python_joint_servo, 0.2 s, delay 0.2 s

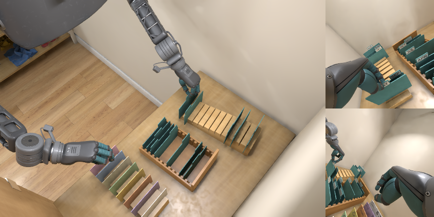R joints -41 18 5 127 77 -41 -69, 331 -177 300, 36 35 -86, 61 61 50, 10, tips 15 34 124, 24 59 125, 6 59 126, -10 40 66. L joints -40 19 -9 117 -17 -40 41, 301 259 155, 6 0 -100, -99 -16 -6, 0, tips 15 -41 124, 24 -53 126, 7 -54 125, -10 -40 61. Torso joints 748. Base. Camera 693 -222 1063, -40 33 -86, 71 70 -7
right.servo_j([-0.717, 0.321, 0.094, 2.222, 1.337, -0.719, -1.196])
right.gripper.move(0.010)
right.move_thumb(0.015, 0.034, 0.124)
right.move_index(0.024, 0.059, 0.125)
right.move_middle(0.006, 0.059, 0.126)
right.move_ring(-0.010, 0.040, 0.066)
left.servo_j([-0.693, 0.330, -0.160, 2.049, -0.301, -0.706, 0.716])
left.gripper.move(0.000)
left.move_thumb(0.015, -0.041, 0.124)
left.move_index(0.024, -0.053, 0.126)
left.move_middle(0.007, -0.054, 0.125)
left.move_ring(-0.010, -0.040, 0.061)
torso.move(0.748)
base.move(0.000, 0.000, 0.000)

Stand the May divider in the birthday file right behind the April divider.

right.servo_j([-0.718, 0.321, 0.095, 2.223, 1.336, -0.719, -1.196])
right.gripper.move(0.009)
right.move_thumb(0.015, 0.035, 0.124)
right.move_middle(0.006, 0.058, 0.125)
right.move_ring(-0.010, 0.040, 0.067)
left.servo_j([-0.678, 0.349, -0.209, 2.306, -0.244, -0.951, 0.657])
left.move_thumb(0.016, -0.053, 0.120)
left.move_index(0.023, -0.047, 0.123)
left.move_middle(0.006, -0.050, 0.123)
left.move_ring(-0.010, -0.041, 0.058)
